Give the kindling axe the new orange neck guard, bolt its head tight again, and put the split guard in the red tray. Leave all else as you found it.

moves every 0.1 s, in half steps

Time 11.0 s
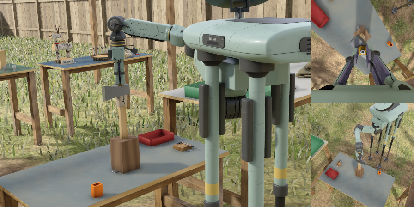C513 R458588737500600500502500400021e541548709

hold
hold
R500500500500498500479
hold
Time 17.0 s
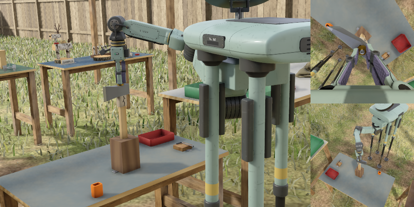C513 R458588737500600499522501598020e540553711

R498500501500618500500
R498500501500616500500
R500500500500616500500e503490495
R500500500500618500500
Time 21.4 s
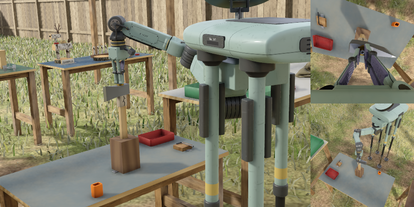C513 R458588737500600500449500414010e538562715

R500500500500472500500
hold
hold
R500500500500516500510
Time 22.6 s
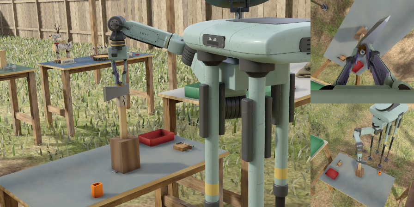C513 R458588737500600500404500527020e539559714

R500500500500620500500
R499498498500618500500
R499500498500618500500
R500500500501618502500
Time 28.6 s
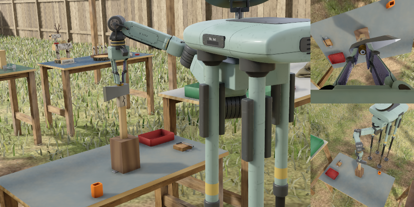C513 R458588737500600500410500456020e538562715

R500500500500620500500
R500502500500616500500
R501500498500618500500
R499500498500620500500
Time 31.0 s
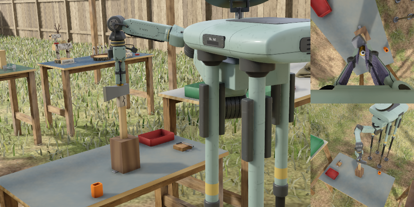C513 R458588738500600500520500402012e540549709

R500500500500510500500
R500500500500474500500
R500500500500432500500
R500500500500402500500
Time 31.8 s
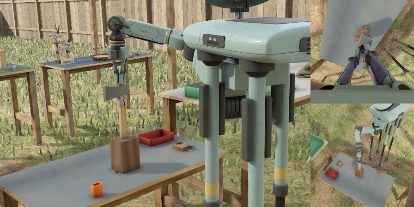C513 R457588738500600500596500473010e540553711

R499500498500382500500
R499500498500382500500
R500500500500382500500
R500500500500382500500
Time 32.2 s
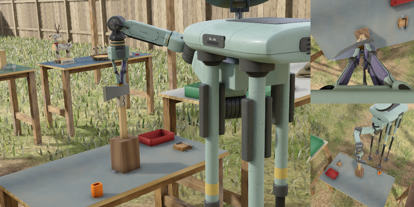C513 R457588737500600500584500554010e539556713

R500500500500382500500
R499500498500382500500
R501500498500382500500
R502500499500382500500
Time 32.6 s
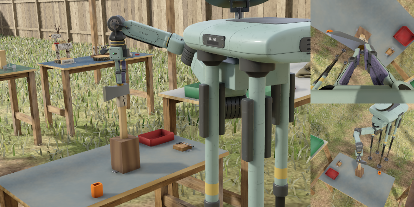C513 R458588737500600500517500599010e538558714

R502500501500380500500
R501500502500384500500
R500500500500382500500
R500500500502382499500
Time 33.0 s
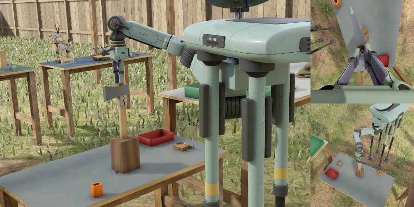C513 R458588737500600500439501579010e538561714

R500500500500380500500
R501500502500380500500e502496499
R501500502500382500500
R501500502500382500500
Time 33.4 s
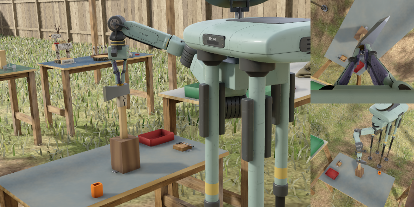C513 R458588737500600500400500508010e538561715

R500500500500382500500
R500500500500380500500
R500500500500382500500
R498500501500388500500
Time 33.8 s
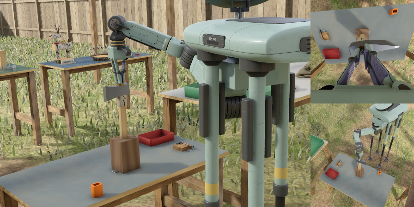C513 R458588737500600500420500439010e537563715

R498500501500412500500
R501500502501444502500
R501500502501472502500
hold
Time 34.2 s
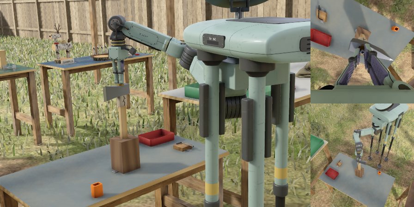C513 R458587738500600500456500410010e537563715

hold
hold
R500500500500516500510
R500500500500536500500
R499500498500566500500e505482494
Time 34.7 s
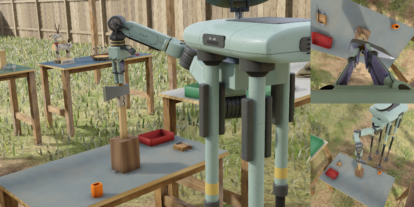C513 R458587738500600500446500416016e537563715

R501500498500592500500e510474493
R502498499500606500500
R502498499500610500500
R500500500500608500500
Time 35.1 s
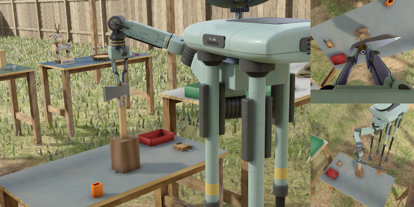C513 R458587737500600500405500470020e538559714

R499500498500608500500
R499500498500608500500
R499500498498608501500
R500500500498612501500
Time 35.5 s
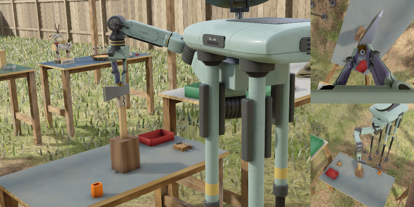C513 R458587737500600500411500545020e539557713

R500500500500608500500
R500500500500608500500
R499500498500608500500
R498500501500608500500
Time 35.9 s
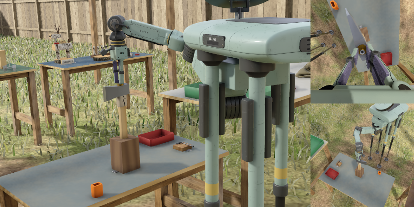C513 R458588737500600499467501594020e540554712

R498500501500610500500
R500500500500608500500
R500500500500608500500
R500500500500610500500
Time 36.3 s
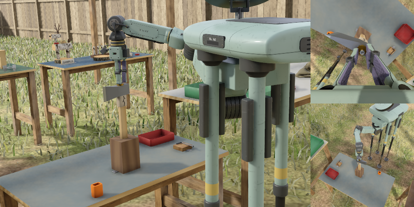C513 R458588737500600500542500591020e540551710

R498500501500608500500
R498500501500610500500e501498498
R498500501500610500500e501510504
R500500500500608500500e502512506
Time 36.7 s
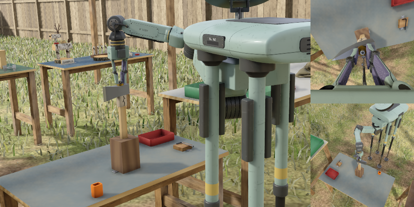C513 R457587737500600500589500545020e540550710

R500500500500610500500
R500500500500608500500e502500499
R501500502500604500480
R501500502498582501500e502502501
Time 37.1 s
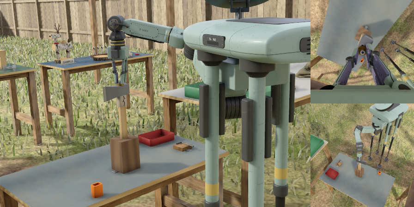C513 R457588737500600500593500462020e540550710

R501500502500552500500
R500500500500512500500
R500500500500476500500
R500500500500436500500
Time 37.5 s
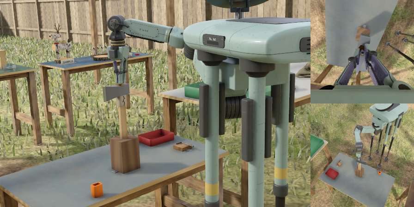C513 R457588737500600500586500449011e540551710

R500500500500408500500
R499500498500394500500
R499500498501392502500
R499500498501392502500
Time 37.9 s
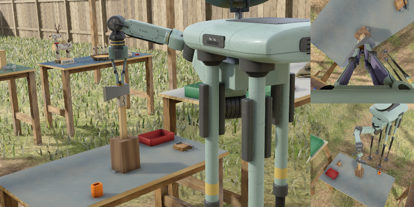C513 R457587737500600499599500516010e540554712

R500500500500390500500
R500500500500390500500
R500500500501392502500
R501500498501392502500
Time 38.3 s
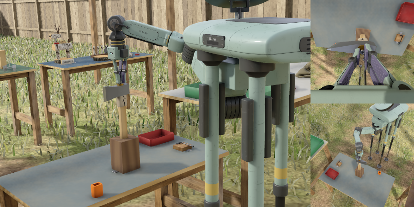C513 R457587737500600499560501580010e539556713

R502500499500392500500
R500500500500390500500
R500500500500390500500
R500500500500392500500
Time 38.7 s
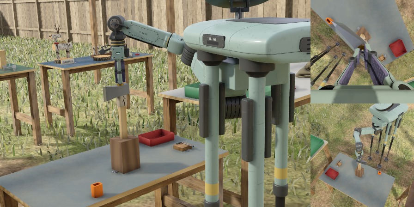C513 R458587737500600499488501599010e538559714

R502500499501390502500
R500500500501392502500
R500500500500392500500
R500500500502390499500
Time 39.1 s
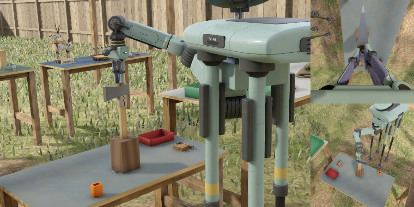C513 R458587737500600499422500563010e538561714

R501500502502390499500
R501500502500392500500e503492497
R501500502500392500500
R501500502500392500500
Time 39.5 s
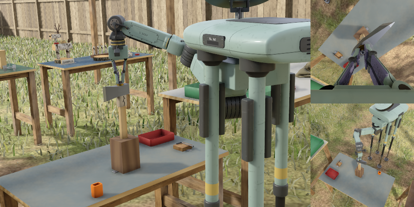C513 R458587737500600500400500490010e538560714

R500502500500396500500
R500500500500418500500
R500500500500448500500
R500500500500474500500
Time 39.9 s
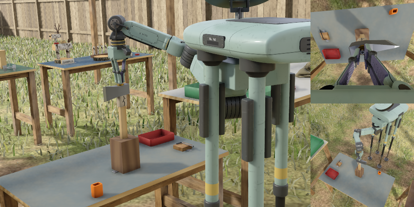C513 R458587737500600500422500437010e538562715

hold
hold
hold
hold
R500496500
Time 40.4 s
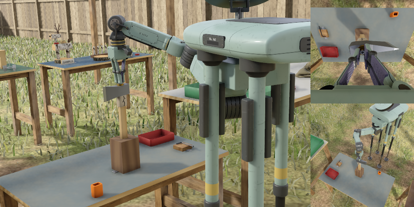C513 R458587737500600500425500434010e538562715

R500494500
R500490500
R498492501
R497496497
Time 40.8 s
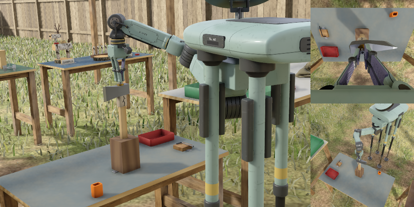C513 R458586737500600500425500434010e537561714

R494500495
R494500494
R494500495
R497502497
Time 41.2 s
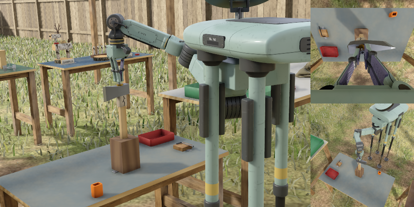C513 R456586736500600500425500434010e536561714

R498504499
hold
hold
R500502500500500500517
hold
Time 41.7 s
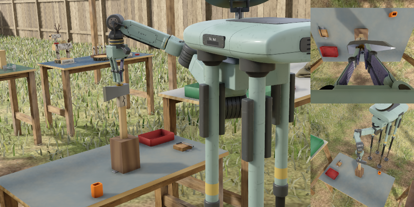C513 R456586736500600500425500434013e536561714

hold
hold
hold
hold
R500500500500502500507
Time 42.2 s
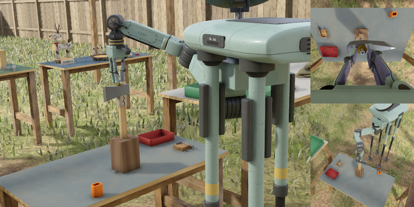C513 R456586736500600500425500434027e536561714

R500498500498508501500
R500498500496522501510
R500498500492538500500
R500500500489556499503
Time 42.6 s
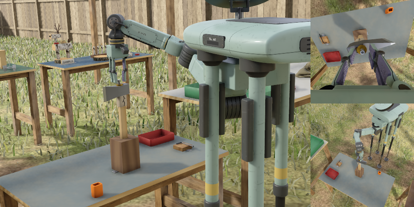C513 R456586736499600496413497450038e536561714

R502500501485570500500
R502500501485578500505
R502498501484582501500
R500498500484582501505
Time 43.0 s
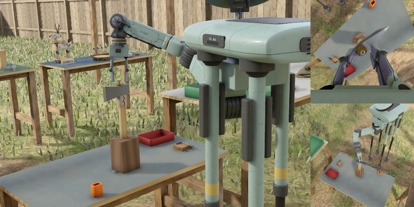C513 R457586736494599487400495504046e537562714

R501498502484582501500
R501502502480578502504
R500508500475572506500
R499518498467562514500
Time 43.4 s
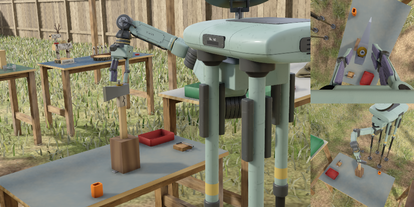C513 R457587736482596478417498555052e542564717

R497528497459546523500
R497534497457528530500
R494536495457514536500
R496534495461504537500
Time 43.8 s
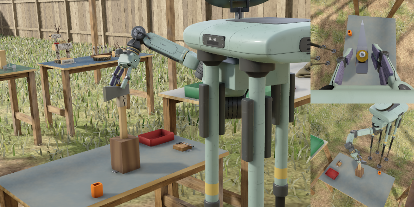C513 R456593735457579456428500570052e554578723

R496532495464500534500
R497526497472500525500
R497518497482500518500
R499508498490500509460
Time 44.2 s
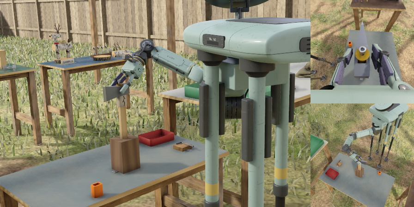C513 R455598735445563444428500570052e559593724

R499502498497500503460
R500502500498500501460
R500500500500500500460
R500500500500500500460
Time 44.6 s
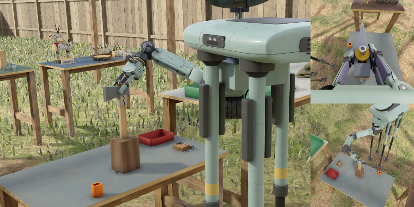C513 R455598735445561443429500570031e559595724

hold
hold
hold
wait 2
R500492500
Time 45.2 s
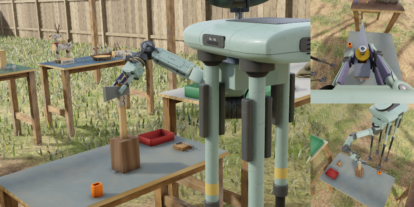C513 R455598735445562444429500570031e560595724

R500482500
R500460500
R502438499
R506424498
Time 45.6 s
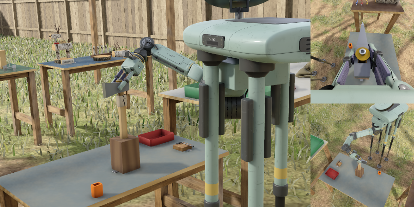C513 R455593735445562444428501570031e558591724

R510424499
R529444498499506502500
R549468496499512502500
R576490496499516504500
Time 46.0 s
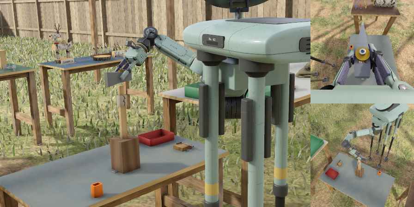C513 R460582734443562446431500573031e563586724

R589508498497518505500
R586540509497518503500
R577566520497516503500
R560584532499512502500
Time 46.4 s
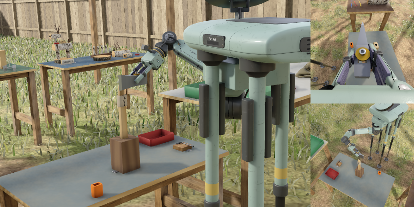C513 R476589735435560453441499581031e583596722

R553592536499510502500
R547592538498508501500
R545592537498508501500
R545590537499508502500
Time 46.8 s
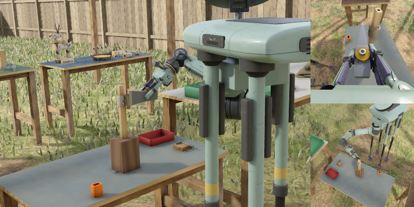C513 R485607742432559457446500584031e593610718

R543592537501510502500
R539596538501512502500
R527594536499514502500
R517596537499518502500e517550474
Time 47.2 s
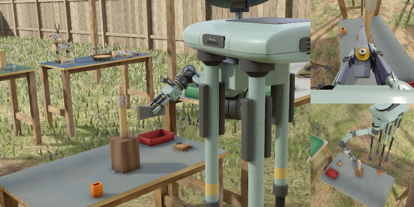C513 R493627750428558462453499588031e598622712

R507598538499520502500e511550474
R495600539499524502500e503552476
R485600540497526505500e497556476
R478596538497526505500
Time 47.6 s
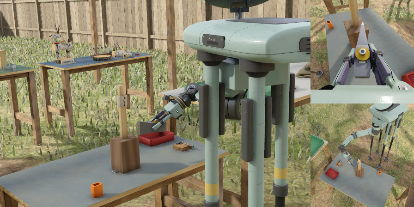C513 R493651759421556475469499595031e599633707

R473594535499528504500
R474592531499526504500
R478590525499522504500
R488584516
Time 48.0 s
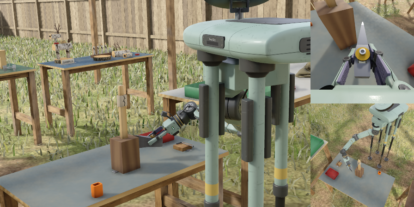C513 R488672765416554488486500599031e596643702

R494572506500506500500
R499552502500502500500
R500534500
R502516501
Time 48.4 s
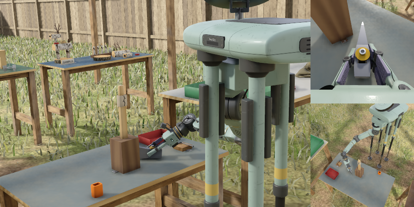C513 R487685767416554490489500599031e592648700

R502506499
hold
hold
R500498500500500500500
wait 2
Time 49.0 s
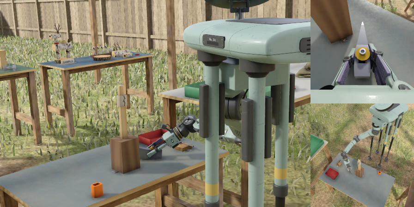C513 R487685767416553491489499599031e592648700

hold
R502496499
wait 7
R500498500500500500512
hold
hold
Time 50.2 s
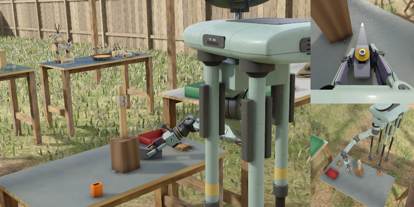C513 R487685767416553491489499599040e593648700

hold
hold
hold
R506502500500500500503
R515498500498500499512
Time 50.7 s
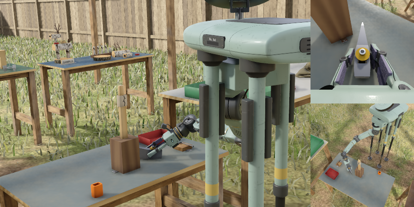C513 R487685767416553491489499599043e593648700

R530478501
R538450501500502500513
R535420491500508500500
R521398479500516500500
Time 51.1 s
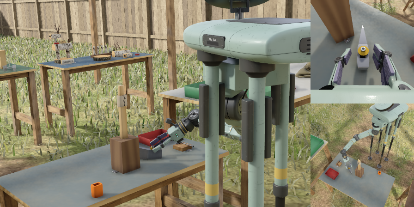C513 R493678767416553492490500600060e599646698

R500388466499522498500
R485384458499524498503
R475384453498526499500
R471386452498530501500e530458508
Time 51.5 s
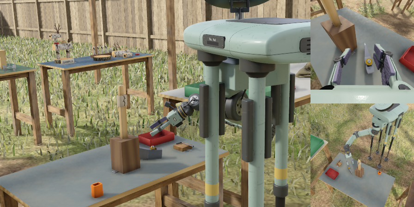C513 R492655759416555505506500600063e610639697

R463388446498534501500e517454516
R458394444498536501500e504452526
R450396440498538499500e483448541
R447402437498540499503
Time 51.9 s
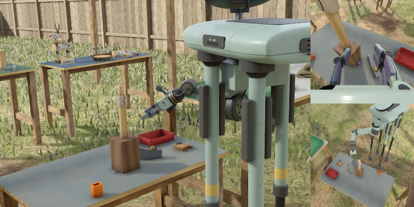C513 R485633749421556525530500595063e611628702

R446406439498540501500
R446408439498540501504
R448416447498538501500
R451432456499532498500
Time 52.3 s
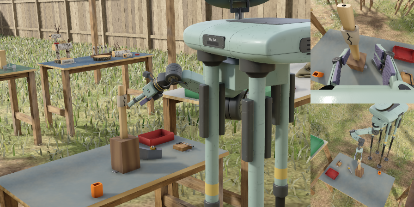C513 R473612735432557547558501582067e596615715

R445458477499528498500
R439488500500522500500
R447516518498512501500
R460528527
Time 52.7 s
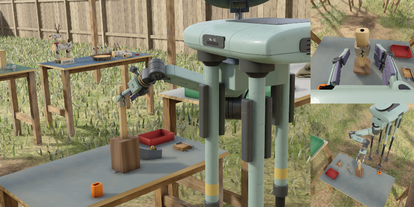C513 R461608733441558557570501572067e578606722

R476526524
R488516514500500500472
hold
R498502501
